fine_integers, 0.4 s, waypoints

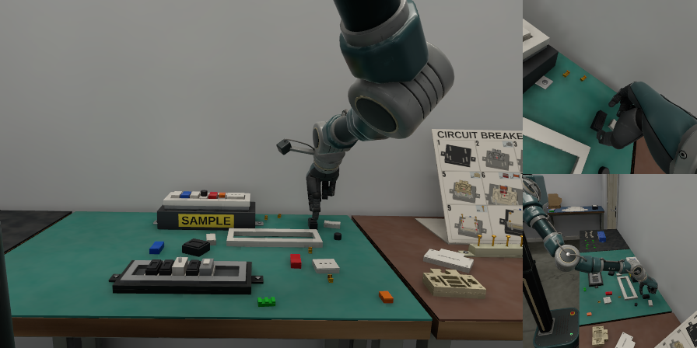R 653 -322 44, 0 0 -100, 100 -2 0, 33, tips 15 14 124, 15 80 125, 6 44 74, -10 40 66, -22 39 59. Base. Camera -224 -176 309, 98 -1 -19, -1 -100 2
65290,-32187,4449,-22370,-22005,-20,3289,1519,1391,12410,1470,7996,12529,607,4364,7410,-967,4024,6567,-2170,3921,5934,0,0,0

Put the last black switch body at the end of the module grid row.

65082,-32026,1352,-22471,-21904,-50,3298,1572,1363,12432,1472,8015,12531,608,4365,7421,-969,4038,6569,-2155,3920,5937,-6,3,0
